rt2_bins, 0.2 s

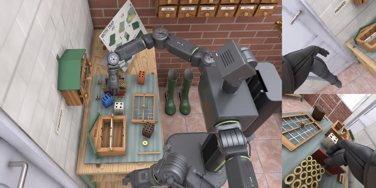R 562 -220 879, 0 0 -100, 1 100 0, 1, tips 12 34 105, 20 48 105, 5 47 106, -8 34 52, -17 33 47. L 447 351 1139, 0 0 -100, -100 0 0, 81, tips 13 11 103, 20 -89 104, 6 -90 105, -8 -34 56, -18 -33 50. Base. Camera 457 539 1953, -3 -56 -83, -100 4 1

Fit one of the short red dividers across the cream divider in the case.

0 128 133 163 128 128 128 255 128 128 128 128 128 128 128 128 128 128 128 128 128 128 127 128 128 128 128 128 128 0 128 128 128 128 128 128 128 128 128 128 128 128 128 128 128 128 128 128
